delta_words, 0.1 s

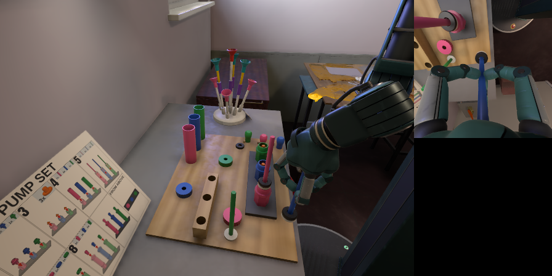R 193 382 334, -3 100 -2, 65 1 -76, 7, tips 0 -14 135, 9 5 136, -9 5 136. Base. Camera 549, -1 56 83, 100 2 0

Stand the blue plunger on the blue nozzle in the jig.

R right 37 up 13 away 25 tipnear 2 ccw 7 tipleft 3 close 7t500505497i493496494m507496494 B500500500
